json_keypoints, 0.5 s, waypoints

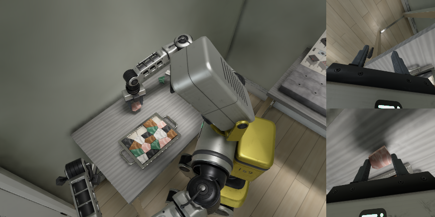R 482 -177 868, 1 0 -100, -69 -72 0, 54. L 460 279 882, -1 0 -100, 32 -95 0, 59. Base. Camera 113 392 1766, 20 -54 -82, -94 -35 0
{"right": {"points": [481.5, -177.0, 988.3, 508.0, -150.1, 868.4, 456.6, -204.0, 868.1]}, "left": {"points": [460.8, 279.0, 1002.4, 472.7, 241.9, 882.3, 447.4, 316.5, 882.6]}, "base": [0.0, 0.0, 0.000]}

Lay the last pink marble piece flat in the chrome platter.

{"right": {"points": [415.5, -80.8, 984.0, 439.2, -59.2, 864.0, 392.5, -103.4, 864.0]}, "left": {"points": [460.7, 278.9, 1002.5, 472.7, 241.9, 882.4, 447.3, 316.5, 882.7]}}
